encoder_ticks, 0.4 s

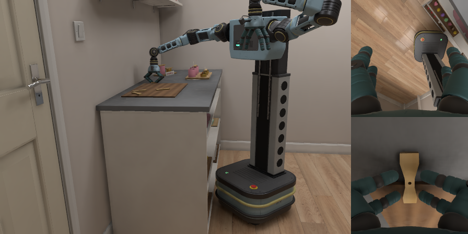R joints 36 86 -55 67 -75 68 20, 392 -614 824, 12 12 -99, -71 70 0, 27, tips 19 -22 109, 19 22 109, -19 22 109, -19 -22 109. L joints 144 75 -117 124 -64 104 -41, 349 289 1095, 0 0 -100, 0 -100 0, 112, tips 19 66 131, 19 -66 131, -19 -66 131, -19 66 131. Torso joints 672. Base. Camera 1384 1274 1171, -50 -82 -27, -85 53 -4
2456,3032,1422,2808,1191,2818,2273,27,19,-22,109,19,22,109,-19,22,109,-19,-22,109,3690,2899,716,3458,1315,3230,1582,112,19,66,131,19,-66,131,-19,-66,131,-19,66,131,672,0,0,2048

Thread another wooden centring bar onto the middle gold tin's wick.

2462,3012,1425,2813,1169,2817,2295,28,19,-21,109,19,21,109,-19,22,109,-19,-22,109,3690,2899,716,3458,1315,3230,1582,112,19,66,131,19,-66,131,-19,-66,131,-19,66,131,672,0,0,2048
